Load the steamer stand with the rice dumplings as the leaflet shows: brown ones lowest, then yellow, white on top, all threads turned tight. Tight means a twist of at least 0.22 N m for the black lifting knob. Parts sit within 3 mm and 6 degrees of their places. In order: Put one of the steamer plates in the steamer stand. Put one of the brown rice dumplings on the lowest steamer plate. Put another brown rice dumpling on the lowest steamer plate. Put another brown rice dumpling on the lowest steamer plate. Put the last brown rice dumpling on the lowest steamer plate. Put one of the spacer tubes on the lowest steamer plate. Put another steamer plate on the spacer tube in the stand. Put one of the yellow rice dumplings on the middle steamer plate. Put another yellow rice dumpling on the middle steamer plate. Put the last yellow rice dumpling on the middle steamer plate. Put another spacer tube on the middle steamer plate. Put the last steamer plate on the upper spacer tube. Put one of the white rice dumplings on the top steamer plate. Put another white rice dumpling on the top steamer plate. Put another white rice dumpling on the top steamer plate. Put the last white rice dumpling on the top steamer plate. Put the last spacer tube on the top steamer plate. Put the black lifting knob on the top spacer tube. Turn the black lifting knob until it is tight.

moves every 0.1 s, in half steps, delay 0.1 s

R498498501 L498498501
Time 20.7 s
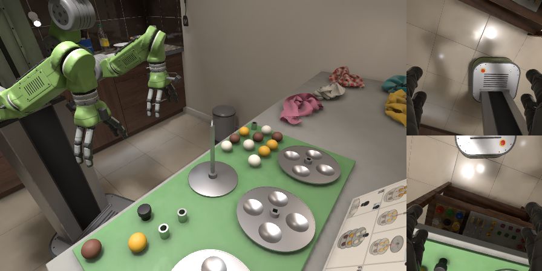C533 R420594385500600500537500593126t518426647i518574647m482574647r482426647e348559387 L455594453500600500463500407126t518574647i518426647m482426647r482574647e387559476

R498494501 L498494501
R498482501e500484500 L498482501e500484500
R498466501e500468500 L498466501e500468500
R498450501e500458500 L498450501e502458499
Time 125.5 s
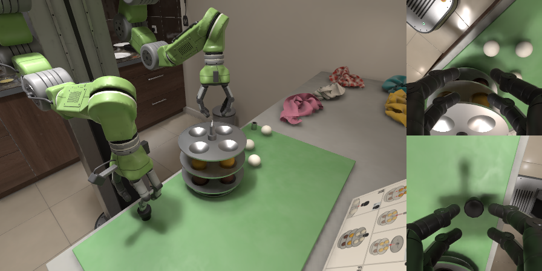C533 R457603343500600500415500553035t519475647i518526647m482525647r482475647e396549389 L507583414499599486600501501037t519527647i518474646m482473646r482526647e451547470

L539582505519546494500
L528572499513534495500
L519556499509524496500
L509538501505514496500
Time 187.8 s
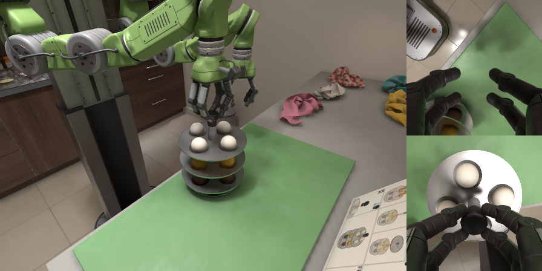C533 R503565378500600500424500435015t519485646i518516647m482515646r482485646e431527393 L529581432500600500600500496035t519526647i518475646m482475647r482525647e464543466

Rt500522488i500466480m500467480r500533480
R496498502t500517492i500474486m500475487r500526486
R498498501t499517492i500473486m500474486r500527486
R498498501
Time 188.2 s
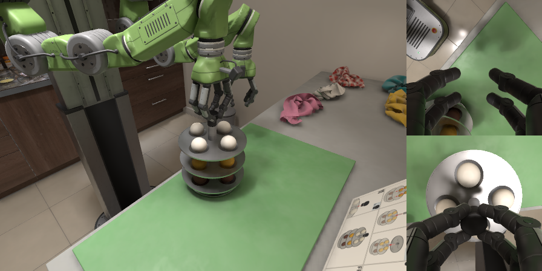C533 R503565378500600500425500434008t520489644i518513645m482511644r482488645e431527393 L528581432500600500600500496035t519526647i518475646m482475647r482525647e464543466

Rt499518491i500471484m500473484r500528484
Rt499516492i500473486m500474486r500527486
Rm500475487r500526487
Rt498518491i500470484m500472484r500529484
R498500501500524500500t498521488i500466479m500467479r500533479
R498500501500570500500t498520489i500468481m500469481r500532481
R496498502499604498500t499515493i500474487m500475487r500525487
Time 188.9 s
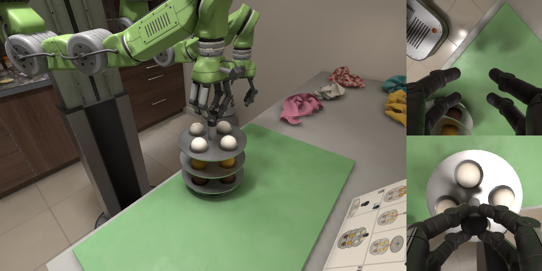C533 R503565378500600500421500439007t520489644i518513645m482511645r482489645e431527393 L528581432500600500600500496035t519526647i518475646m482475647r482525647e464543466

R496498500499616498500t499517491i500471484m500472484r500528484
R497500499500618500500t499519490i500468482m500470482r500531482
R497500499500618500500t498520489i500467480m500469481r500532480
R496498500500618500500i500467481r500532481
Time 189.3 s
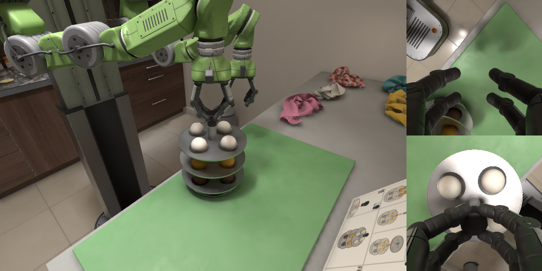C533 R503565378500600500401500514007t520489644i518513645m482511644r482489645e430522393 L529581432500600500600500496035t519526647i518475646m482475647r482525647e464543466

R496498500500618500500i500468481r500531481
R497498499500616500500
R496498500499616498500t498519490i500469482m500470482r500531482e500492500
R496498500499618498500e502502499
